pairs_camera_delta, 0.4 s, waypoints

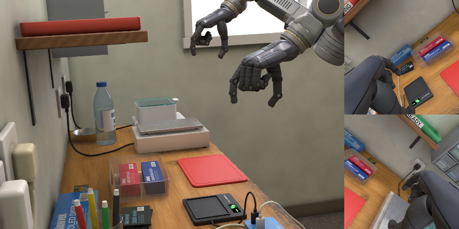R 102 -177 1220, -11 98 15, -96 -6 -29, 45, tips 15 6 121, 15 88 123, 6 43 74, -10 40 67, -21 39 59. L 176 -31 910, -12 97 23, 99 9 14, 45, tips 15 -6 121, 15 -89 124, 6 -43 74, -10 -40 66, -22 -39 60. Camera 409, -5 -97 -23

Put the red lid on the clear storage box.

R: position x=-23 y=+35 z=-13 rotation rx=-5.7 ry=-9.5 rz=+12.1 grip=-7 thumb thumb_x=+0 thumb_y=+7 thumb_z=+3 index index_x=+0 index_y=-9 index_z=-1 middle middle_x=+0 middle_y=+0 middle_z=-1 ring ring_x=+0 ring_y=+0 ring_z=-1 little little_x=+0 little_y=-1 little_z=+0 | L: position x=-35 y=-7 z=+25 rotation rx=+0.3 ry=+3.6 rz=+16.2 grip=-4 thumb thumb_x=+0 thumb_y=-4 thumb_z=+2 index index_x=+0 index_y=+5 index_z=-1 middle middle_x=+0 middle_y=+0 middle_z=+1 ring ring_x=+0 ring_y=-1 ring_z=+0 little little_x=+1 little_y=+0 little_z=+0
